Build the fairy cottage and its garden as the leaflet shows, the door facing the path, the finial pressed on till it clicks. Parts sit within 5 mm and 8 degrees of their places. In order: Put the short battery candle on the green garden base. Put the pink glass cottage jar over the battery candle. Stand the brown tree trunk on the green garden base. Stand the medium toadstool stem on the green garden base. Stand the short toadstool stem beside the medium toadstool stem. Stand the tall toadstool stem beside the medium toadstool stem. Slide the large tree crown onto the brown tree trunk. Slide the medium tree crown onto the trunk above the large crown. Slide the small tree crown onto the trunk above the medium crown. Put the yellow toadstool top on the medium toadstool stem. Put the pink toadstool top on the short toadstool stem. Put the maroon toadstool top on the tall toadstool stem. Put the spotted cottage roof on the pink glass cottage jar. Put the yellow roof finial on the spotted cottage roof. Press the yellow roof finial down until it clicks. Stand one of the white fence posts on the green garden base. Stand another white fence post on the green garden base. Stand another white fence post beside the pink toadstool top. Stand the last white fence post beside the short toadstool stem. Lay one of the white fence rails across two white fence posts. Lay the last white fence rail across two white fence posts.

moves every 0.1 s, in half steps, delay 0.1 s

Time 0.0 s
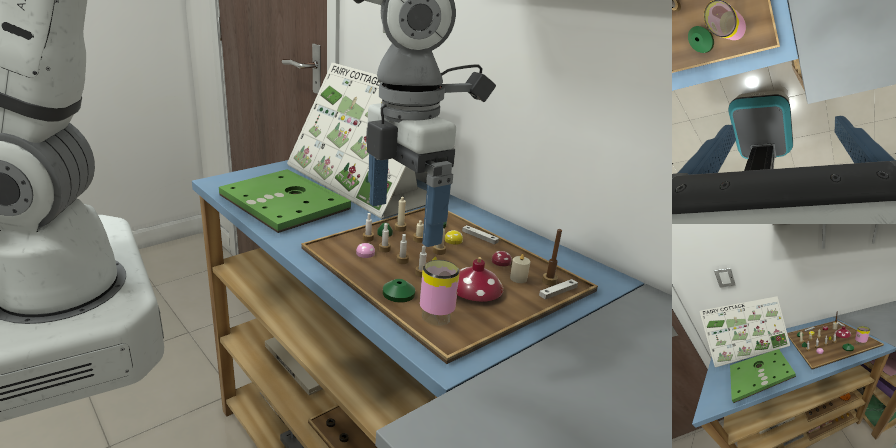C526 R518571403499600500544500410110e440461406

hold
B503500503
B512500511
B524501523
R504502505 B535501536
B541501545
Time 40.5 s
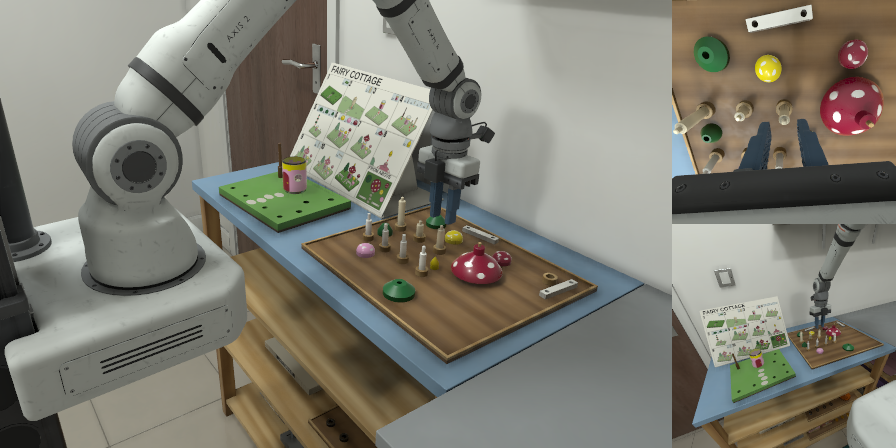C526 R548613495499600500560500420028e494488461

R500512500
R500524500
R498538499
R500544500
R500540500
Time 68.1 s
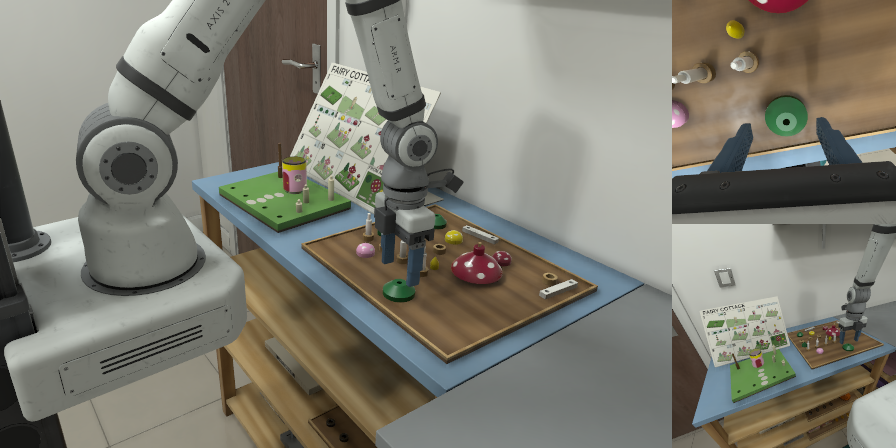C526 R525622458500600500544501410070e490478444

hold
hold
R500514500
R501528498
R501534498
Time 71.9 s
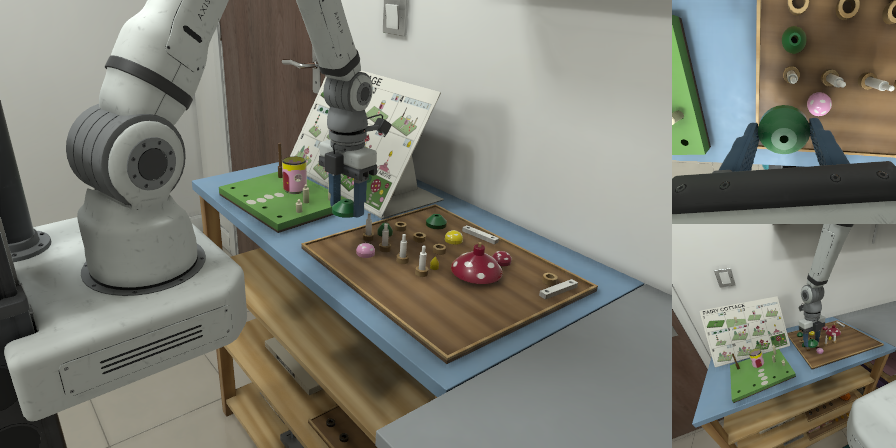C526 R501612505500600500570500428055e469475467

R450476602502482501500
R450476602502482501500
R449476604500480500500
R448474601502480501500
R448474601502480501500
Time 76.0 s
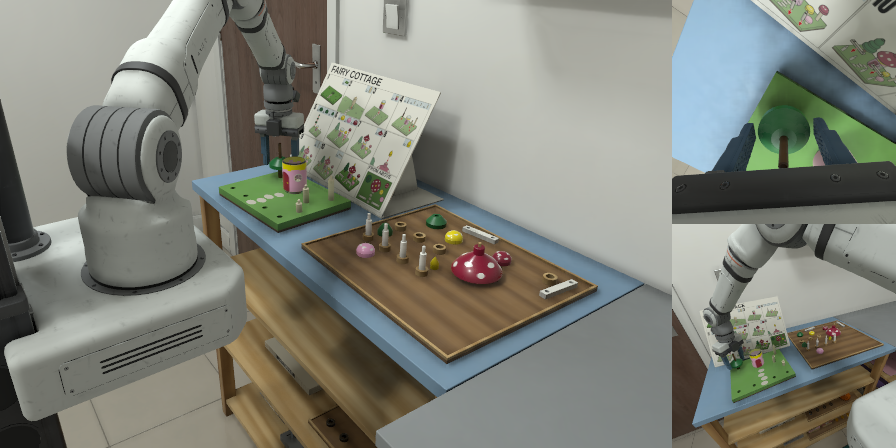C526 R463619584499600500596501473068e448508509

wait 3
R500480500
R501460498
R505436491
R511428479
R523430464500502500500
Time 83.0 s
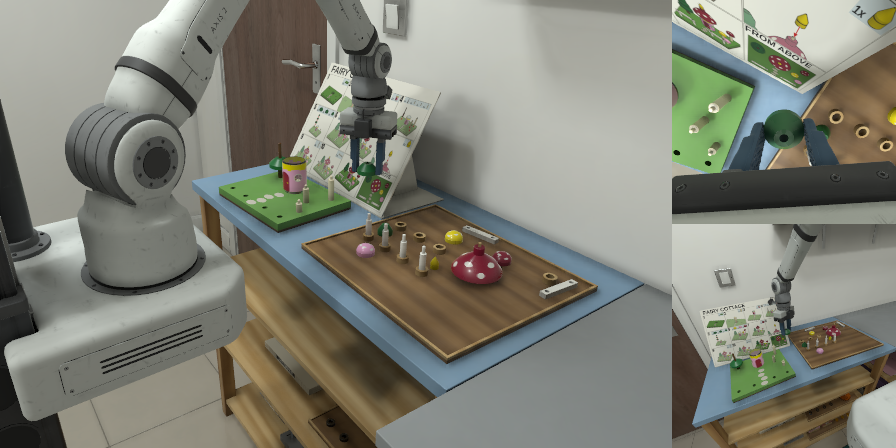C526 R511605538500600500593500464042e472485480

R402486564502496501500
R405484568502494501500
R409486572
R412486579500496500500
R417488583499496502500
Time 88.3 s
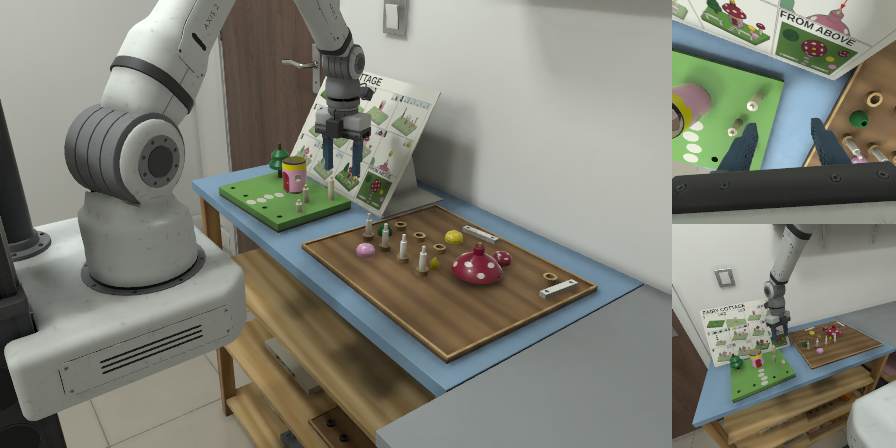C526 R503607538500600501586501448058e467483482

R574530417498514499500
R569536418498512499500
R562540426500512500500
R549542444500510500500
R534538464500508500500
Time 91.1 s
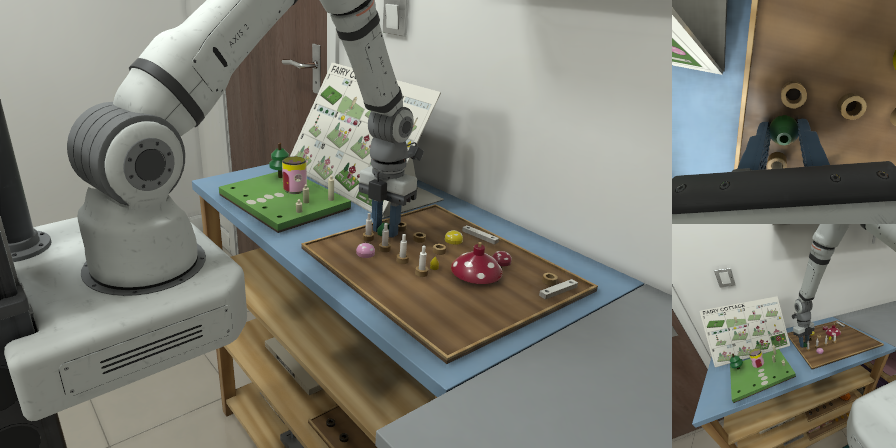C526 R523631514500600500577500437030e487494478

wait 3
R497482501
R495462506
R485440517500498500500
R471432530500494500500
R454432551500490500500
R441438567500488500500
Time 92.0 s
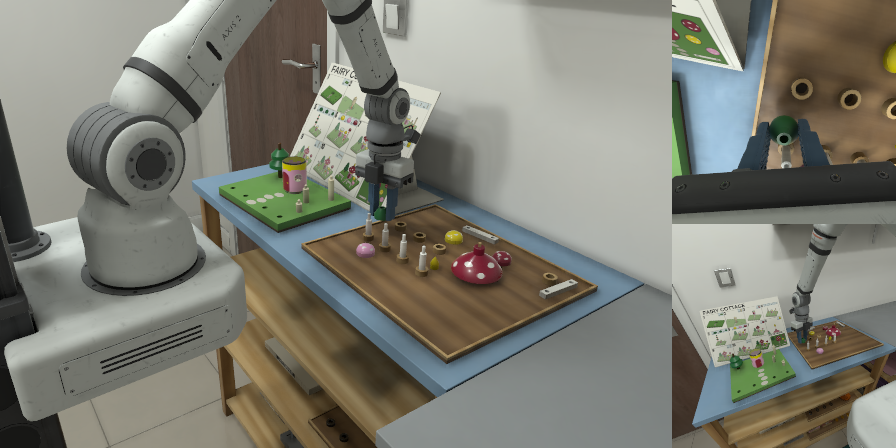C526 R520621518500600500578500438030e482488476

R430448579500486500500
R426456583500486500500
R422464586500486500500
R423468589502486501500
R422472590501484503500
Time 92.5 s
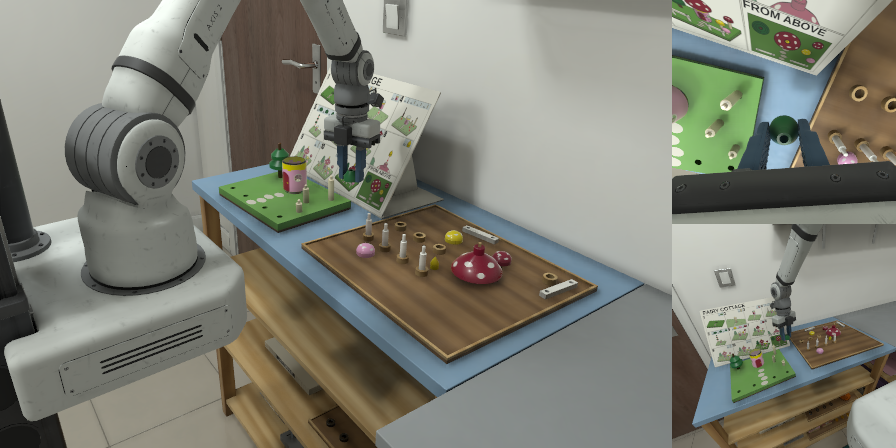C526 R504608537501600499585499447030e468483481

R423472589501484503500
R421472588500484500500
R420472590500484500500
R420474590500484500500
R422478590502484501500
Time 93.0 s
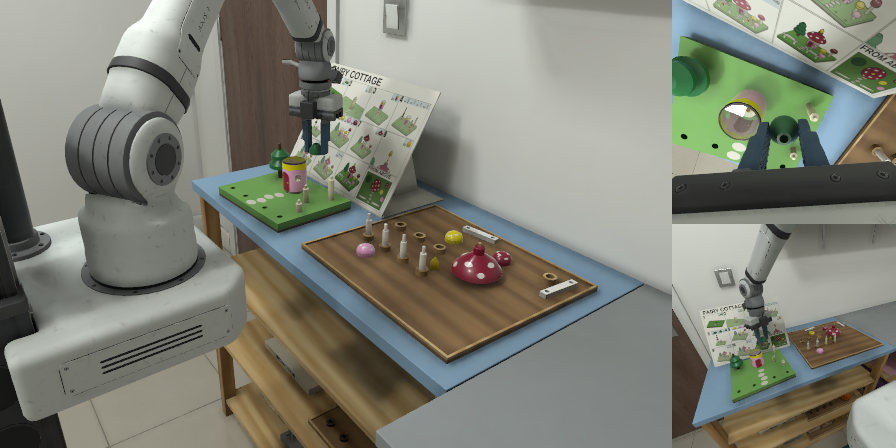C526 R482600561500600499592499461030e455488492

R423484589502484501500
R426492583502486501500
R440506568502488501500
R457516550502492501500
R475522527
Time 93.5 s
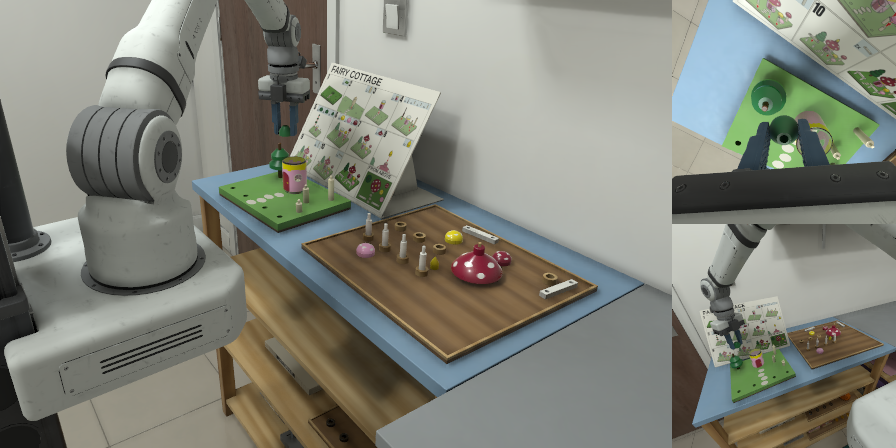C526 R466598580500600500596500471030e448495500

R488522514500498500500
R495514504
hold
hold
hold
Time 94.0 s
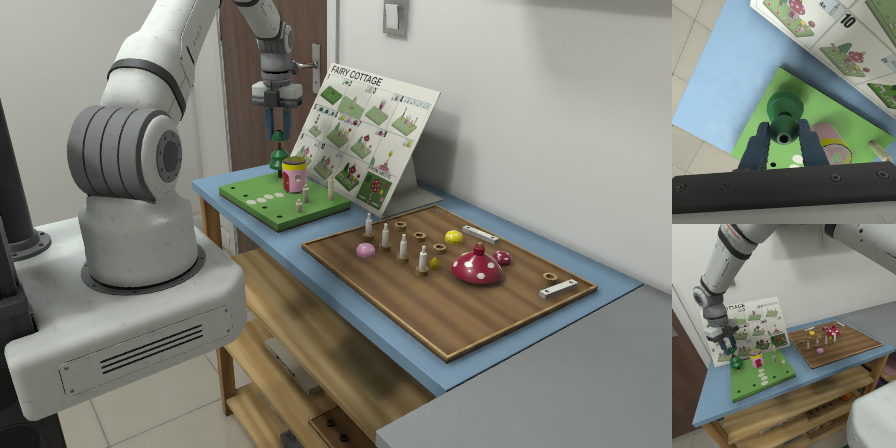C526 R462602584500600500596500473030e447499503

hold
R501508498
R501518498
R500524500
R500522500
R500520500
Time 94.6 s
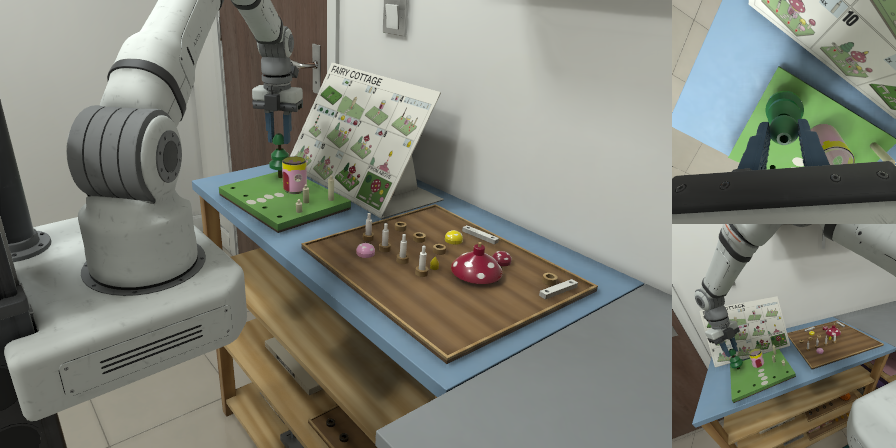C526 R462605584500600500596500473030e447500504

R500518500
R500512500
hold
hold
hold
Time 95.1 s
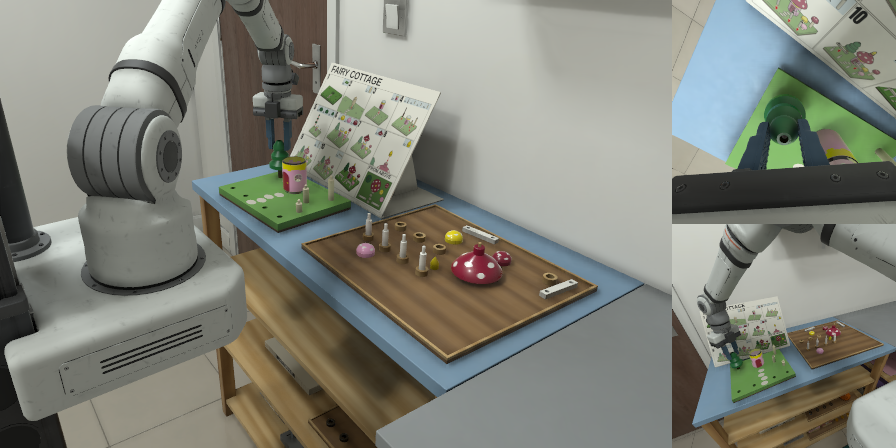C526 R462609584500600500596500473030e447502505

hold
R500498500500500500516
hold
hold
hold
hold
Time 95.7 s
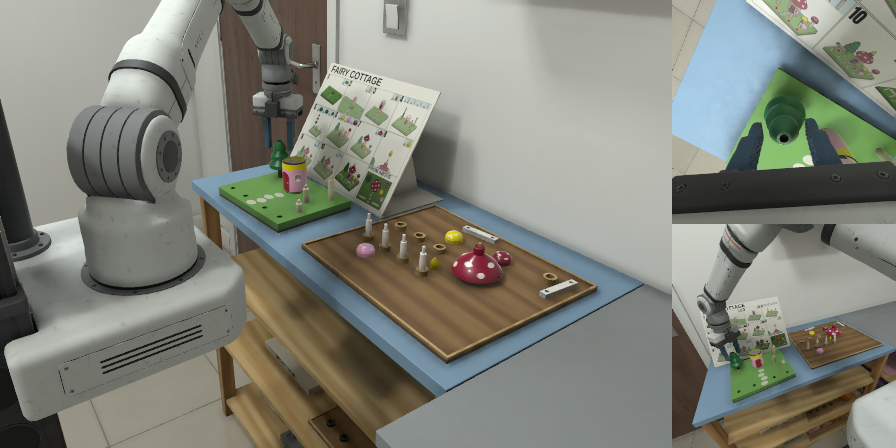C526 R462608584500600500596500473046e447502505

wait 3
R500484500500500500504
R502466496
R513452488500502500500
R528454476500506500500
R552468459500510500500
R571482444500514500500
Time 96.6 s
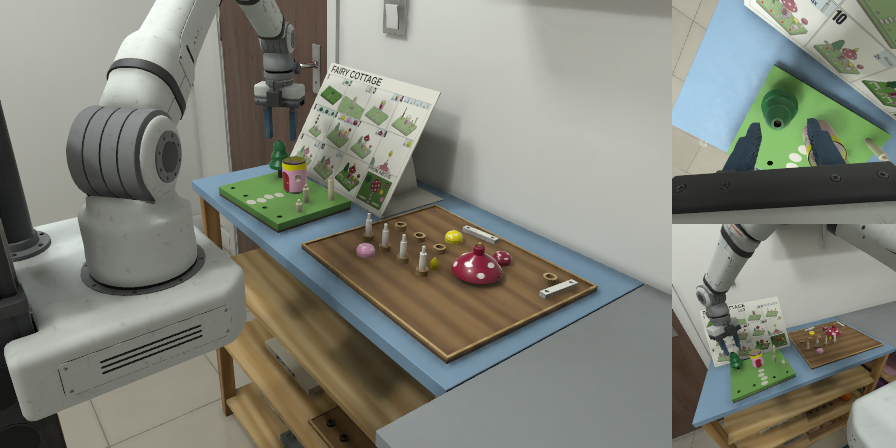C526 R465601582500600500596500472050e448497502

R584498433500516500500
R587506430500516500500
R589516427500516500500
R589518427500516500500
R589520427498516499500
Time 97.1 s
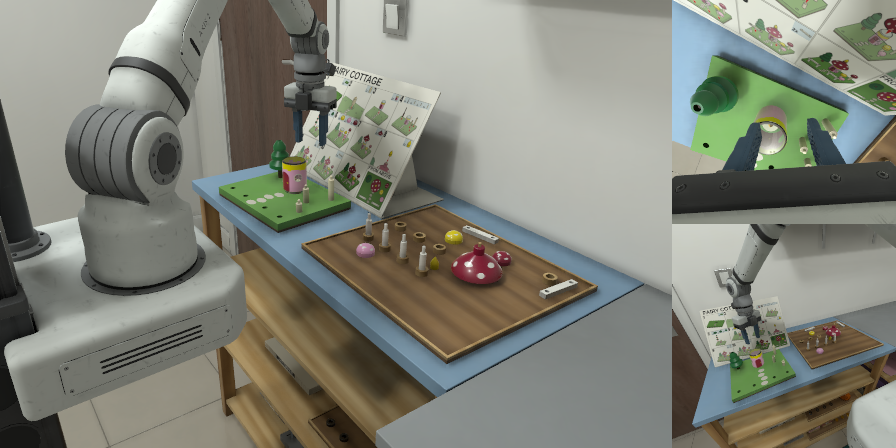C526 R485600566500600500591500460050e458490493

R590520429498516499500
R588522428498516499500
R588522428501516498500
R588520428501518498500
R588520428500518500500
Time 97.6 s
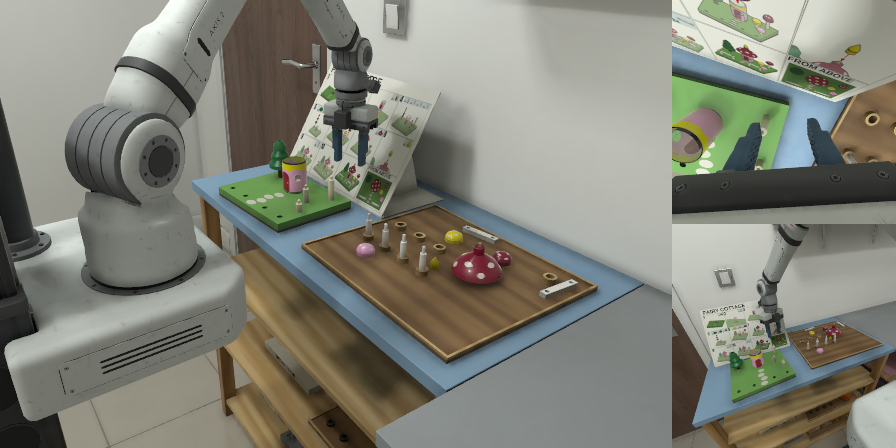C526 R507605548500600500585500447050e470488486

R588522428498516499500
R588522428498516499500
R588520428500516500500
R588520428500516500500
R588524428500516500500
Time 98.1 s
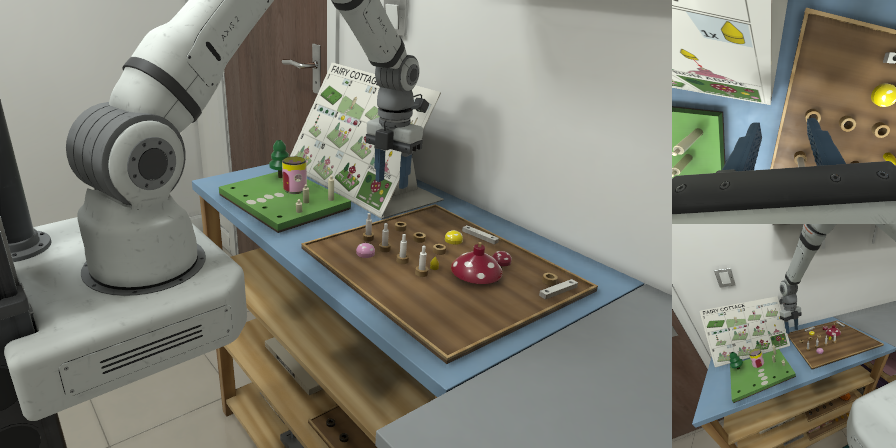C526 R529611530500600500576500435050e482490478

R587526430499516497500
R585526431499516497500
R580528436498516499500
R564528450500512500500
R546528463500508500500
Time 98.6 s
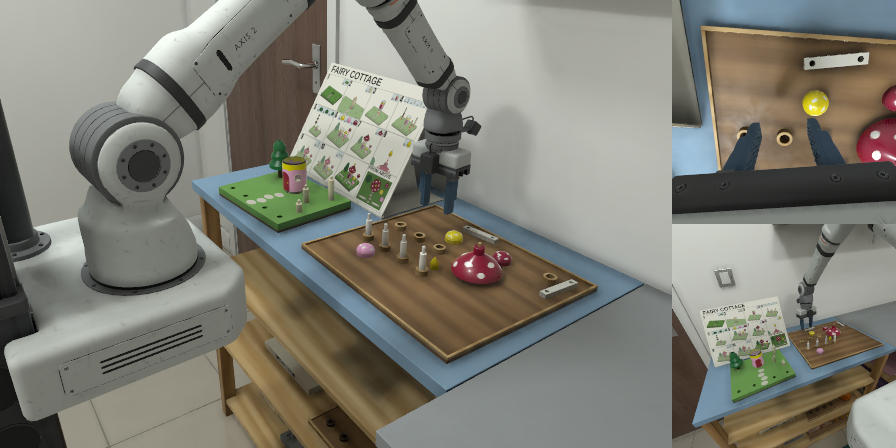C526 R551617513500600500567500425050e496496471

R524522479
R513518488501504498500
R506510496501502498500
hold
R500500500
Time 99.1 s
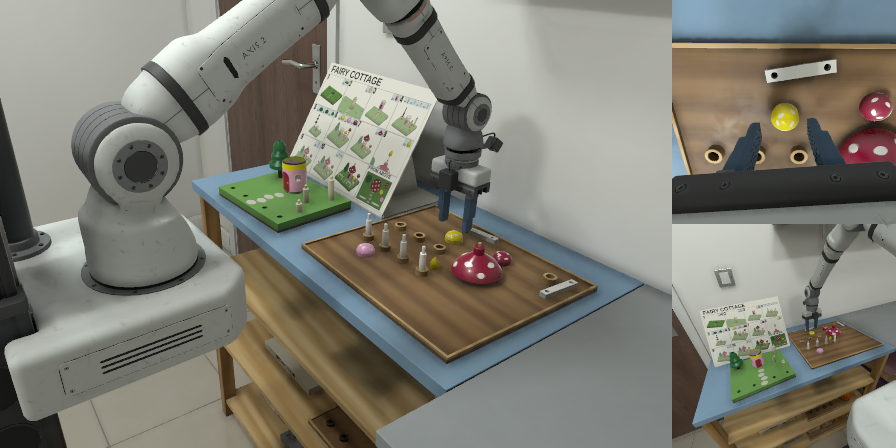C526 R557623507500600500563500422050e501500469

hold
hold
R500514500
R500526500
R500534500
R500530500
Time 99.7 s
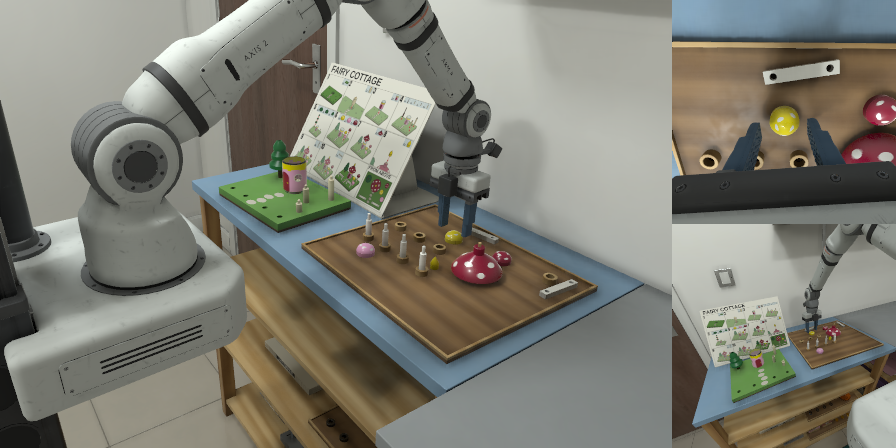C526 R557626507500600500563500422050e502502470

R498524499
R500518500
R500510500
hold
hold
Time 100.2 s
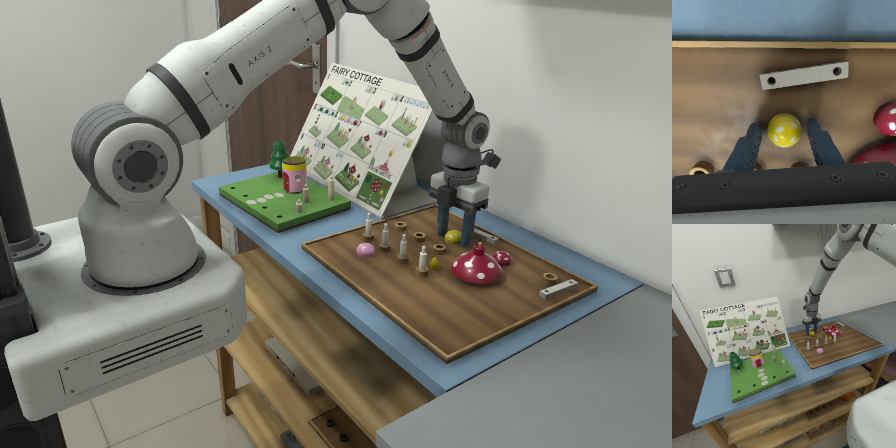C526 R557631507500600500563500422050e503506471

R500498500
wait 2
R500500500500500500460
R500500500500500500460
R500500500500500500460
R500500500500500500462
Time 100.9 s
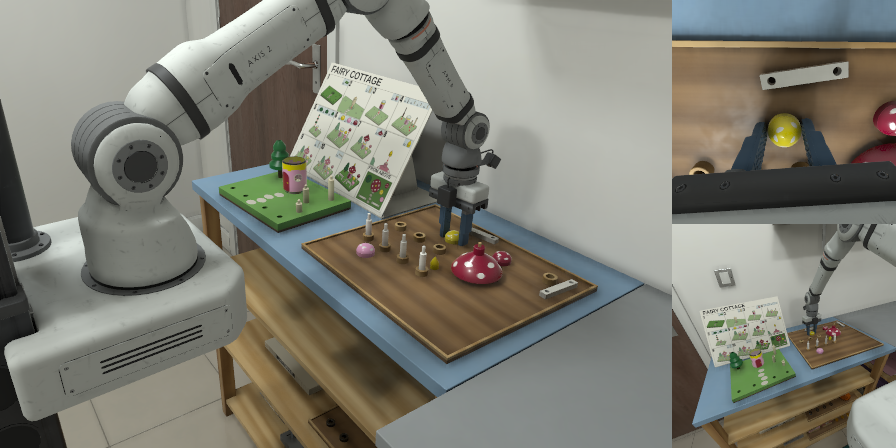C526 R557631507500600500563500422036e503506471

hold
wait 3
R492484503
R483470507500498500500
R458458521500492500500
R432458532500488500500
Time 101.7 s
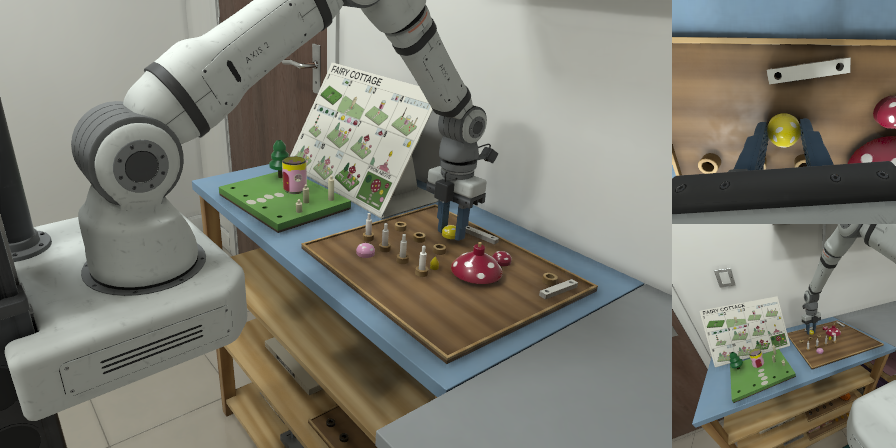C526 R555627508500600500564500423035e502503471

R410462544499486502500
R401466548499486502500
R398472549499484502500
R396476550500484500500
R396480550500484500500
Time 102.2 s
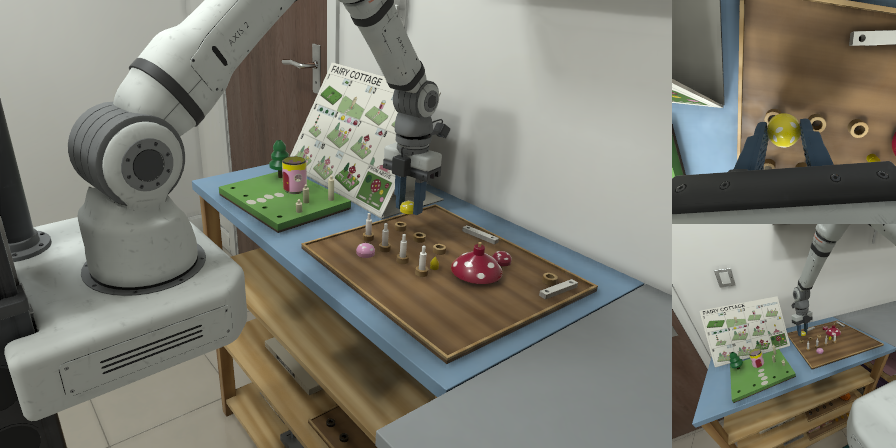C526 R533619519500600500573500432035e488493475

R398480551500484500500
R398480551499484502500
R396480550501484503500
R396482550502482501500
R397484548502482501500
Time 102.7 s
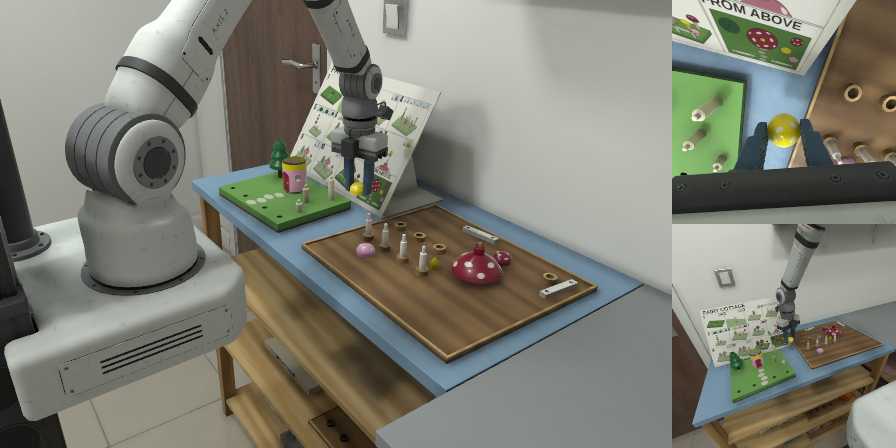C526 R507614532500600500582500443035e473486481

R398486549500484500500
R405490546499486502500
R422498539499488502500
R443504527500490500500
R465512516
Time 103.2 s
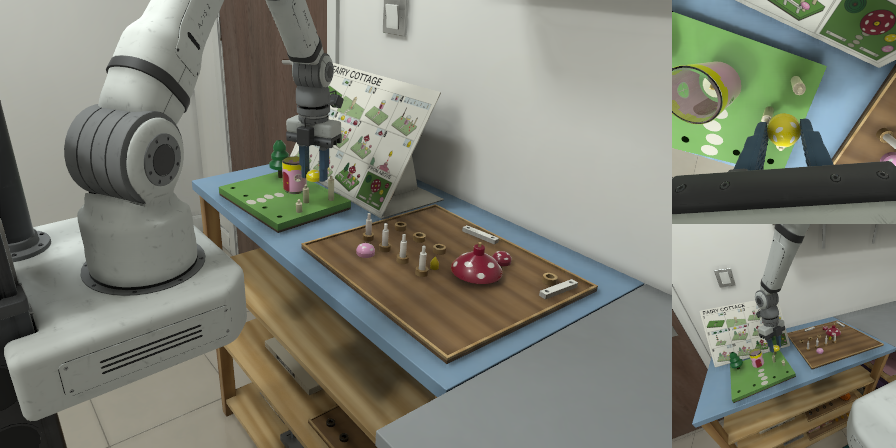C526 R484612543500600499589499454035e460484486

R479514510502498501500
R491510504
hold
hold
R500506500
R499514502
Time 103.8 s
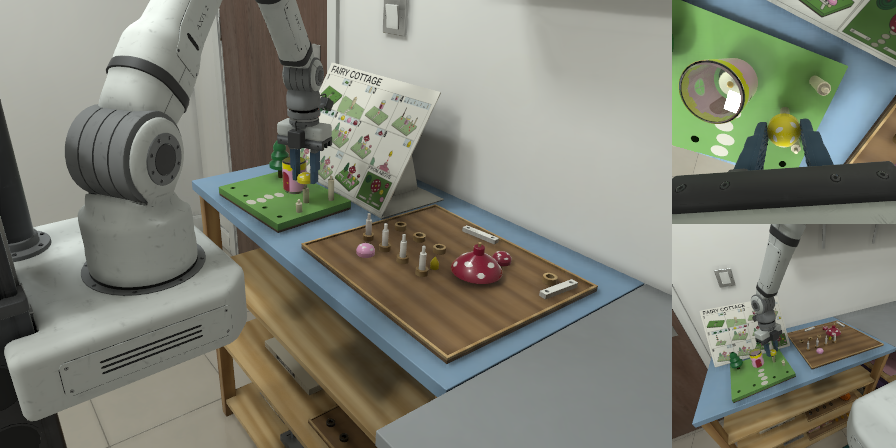C526 R480614545500600500589500455035e458485488

R499518502
R500514500
R500512500
R501516498
hold
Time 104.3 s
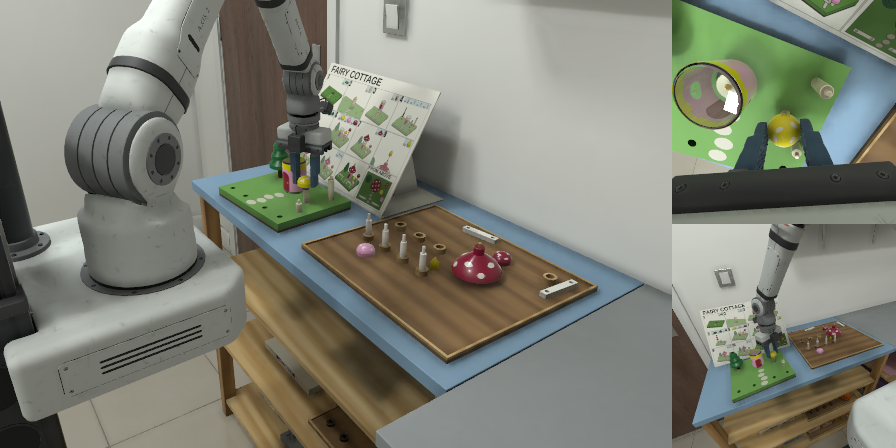C526 R480616545500600501589500455035e458486489

R499516497
hold
hold
R498508499
R498502499
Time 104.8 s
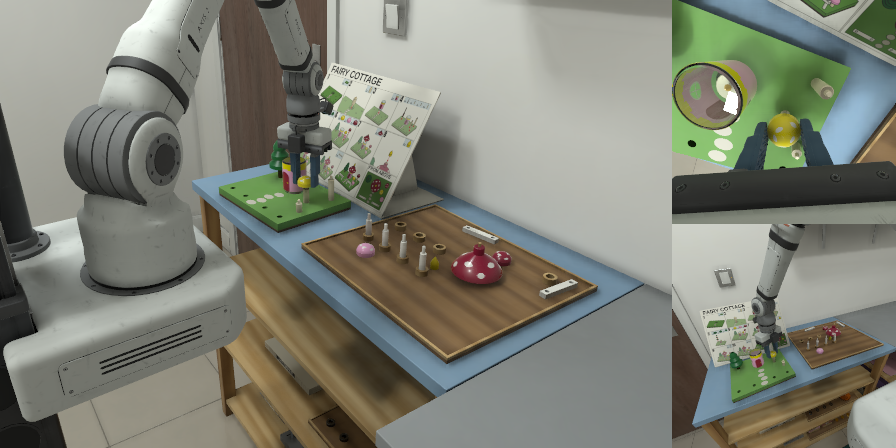C526 R480616545501600501589500455035e458487489

R500496500
R501490498
hold
hold
hold
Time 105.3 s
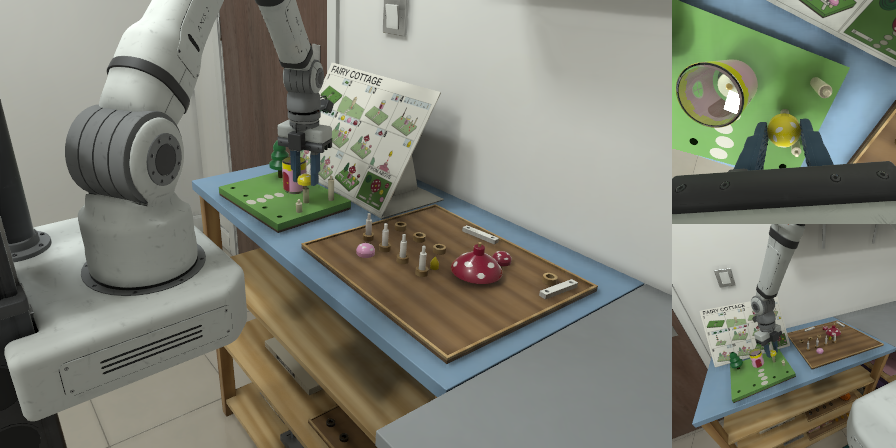C526 R480615545500600500589500455035e458486489

R501504498
R499510497
R499514497
R500514500
R500508500
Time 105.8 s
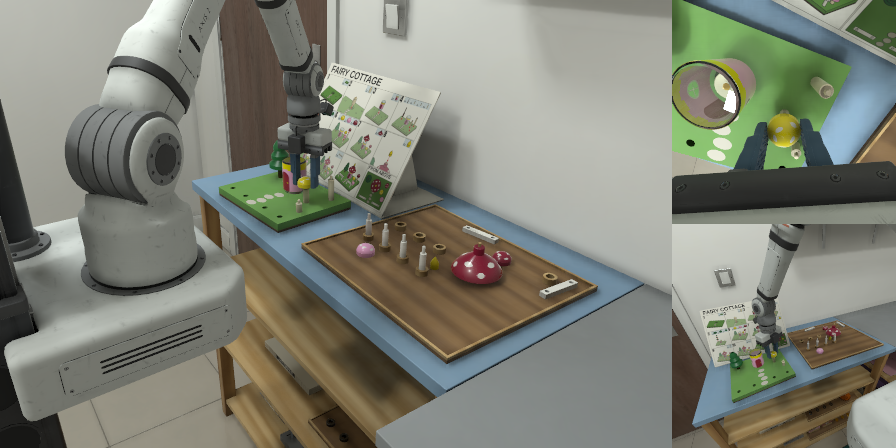C526 R480617545500600500589500455035e458486489

hold
hold
hold
R500500500500500500515
hold
hold
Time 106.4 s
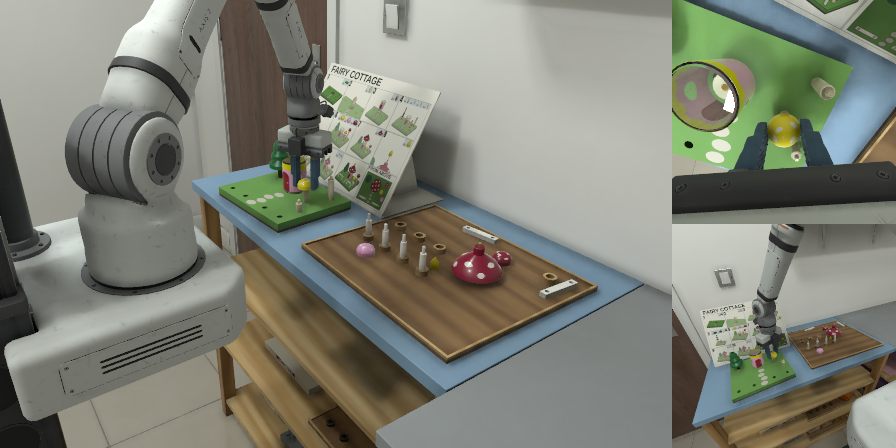C526 R480618545500600500589500455035e458487490

hold
hold
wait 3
R500484500
R502468496
R507456486500502500500
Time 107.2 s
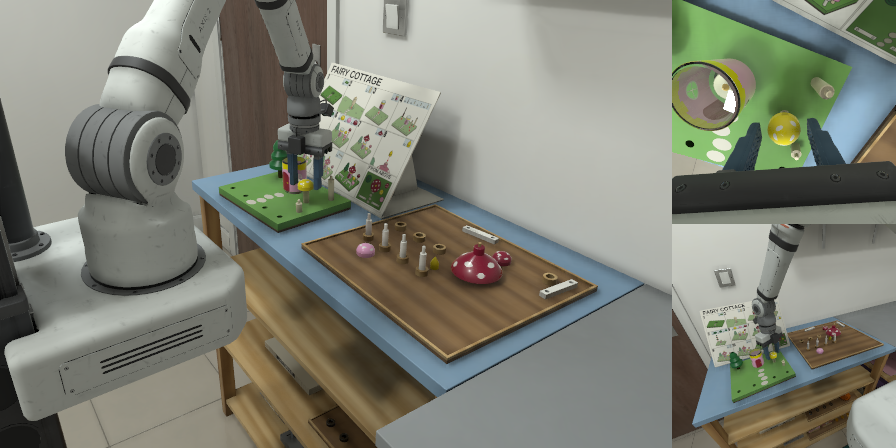C526 R480616545500600500589500455050e458487490

R518458469500504500500
R534468448500508500500
R545482426498512499500
R551498414498514499500
R555510409500514500500
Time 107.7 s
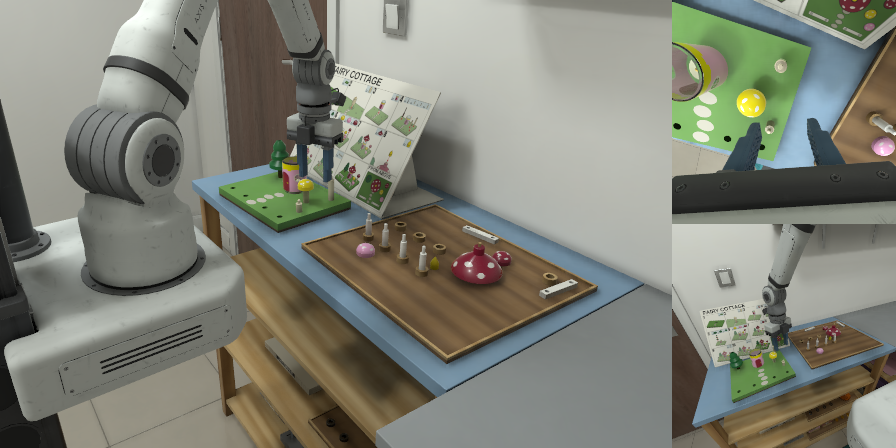C526 R489609531500600500586500448050e461478478

R557518406499516502500
R557522406499516502500
R556524408498516499500
R555526409498514499500
R552528412498514499500
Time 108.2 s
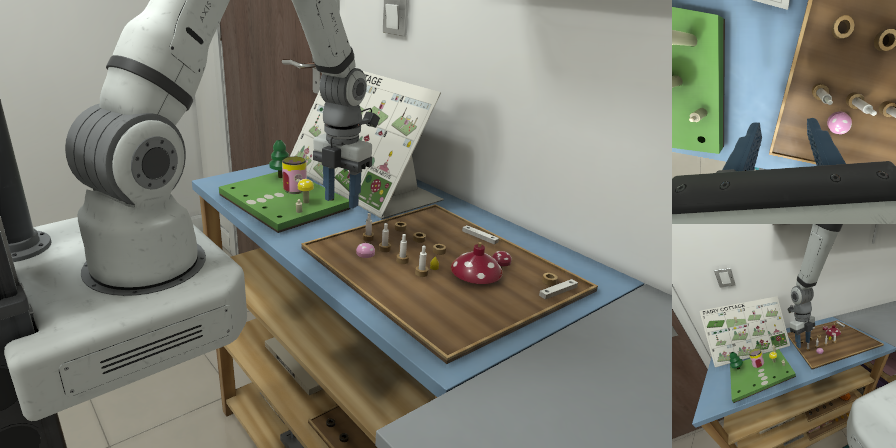C526 R501613510500600500579500438050e469477471

R548530419500512500500
R537530436498510499500
R527526456498508499500
R515522474
R509518487
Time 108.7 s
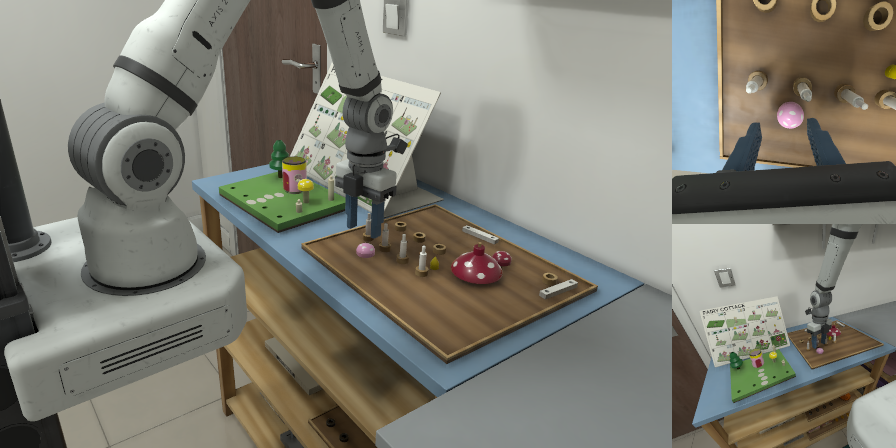C526 R511621493499600499573500432050e480479465

R503512495
hold
hold
R500498500
hold
R500506500
